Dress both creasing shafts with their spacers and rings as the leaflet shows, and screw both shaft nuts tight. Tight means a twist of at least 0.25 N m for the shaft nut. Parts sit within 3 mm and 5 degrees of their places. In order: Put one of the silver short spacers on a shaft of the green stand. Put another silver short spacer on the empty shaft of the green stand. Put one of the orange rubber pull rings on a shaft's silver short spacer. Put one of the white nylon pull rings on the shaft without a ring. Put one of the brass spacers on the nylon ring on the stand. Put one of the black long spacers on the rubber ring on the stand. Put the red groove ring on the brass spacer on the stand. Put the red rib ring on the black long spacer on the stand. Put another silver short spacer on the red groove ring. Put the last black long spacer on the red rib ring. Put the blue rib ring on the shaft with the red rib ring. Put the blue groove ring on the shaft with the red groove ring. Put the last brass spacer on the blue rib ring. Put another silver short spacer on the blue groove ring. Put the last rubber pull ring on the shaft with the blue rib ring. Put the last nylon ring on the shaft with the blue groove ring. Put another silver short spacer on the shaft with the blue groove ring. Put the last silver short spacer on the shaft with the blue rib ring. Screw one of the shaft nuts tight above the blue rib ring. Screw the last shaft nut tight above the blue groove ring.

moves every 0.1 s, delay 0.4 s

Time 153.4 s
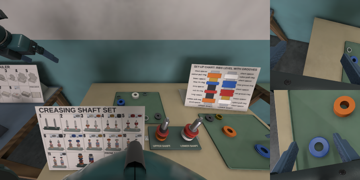C541 R656619287441581500499500600070e633547246 L396543348500579562600500501110e367528250 E500541

R500510501
R500505501
hold
hold
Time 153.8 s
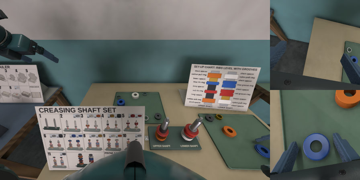C541 R656631287441581500499500600070e631554252 L395543348500579562600500501110e367528250 E500541

R500500500500499500476
hold
hold
hold
